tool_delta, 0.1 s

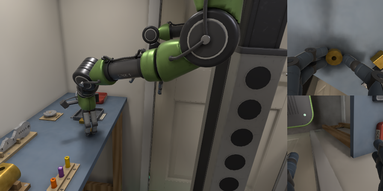R 24 273 850, -34 94 3, -93 -35 9, 126, tips 0 -75 146, 12 74 147, -12 74 147. L -186 364 592, 0 100 1, -49 0 87, 25, tips 0 21 145, 12 -21 146, -12 -21 146. Base. Camera 385, 2 36 93, 100 -4 0

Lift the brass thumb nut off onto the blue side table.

R500500500i500500500m500500500 L499504478500500500518t500512500i500488500m500487500
